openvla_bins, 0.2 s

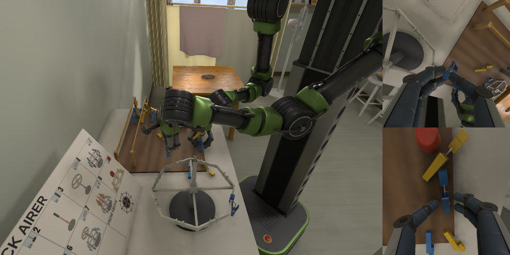R 41 77 975, -2 81 59, 100 -3 8, 28, tips 0 -23 146, 12 22 147, -12 22 147. L -75 59 729, -4 69 72, -47 -65 60, 4, tips 0 12 145, 12 -10 146, -12 -7 146. Base. Camera 662, 3 -81 -58

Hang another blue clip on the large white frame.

128 129 129 128 128 128 55 128 128 128 128 128 128 128 128 128 113 123 130 156 122 124 0 128 128 128 128 128 128 128 128 128 128 128 128
